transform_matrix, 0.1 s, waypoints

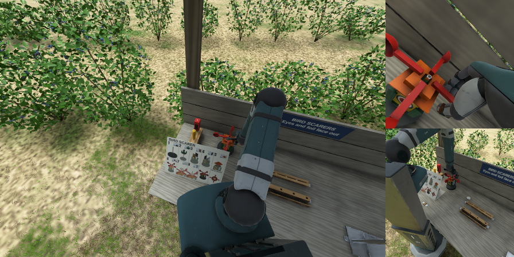R 500 -256 165, 0 0 -100, 85 -53 0, 29, tips 15 25 124, 21 69 126, 4 69 125. Base. Camera 13 160 1051, 59 -11 -80, -17 -98 0
matrix: 0.532 0.847 0.002 0.500 0.847 -0.532 0.003 -0.256 0.003 0.000 -1.000 0.165; gripper: 0.029; thumb: 0.015 0.025 0.124; index: 0.021 0.069 0.126; middle: 0.004 0.069 0.125
base: 0.000 0.000 0.000

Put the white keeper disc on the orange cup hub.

matrix: 0.533 0.846 0.001 0.498 0.846 -0.533 0.003 -0.255 0.003 -0.001 -1.000 0.164; middle: 0.003 0.070 0.125
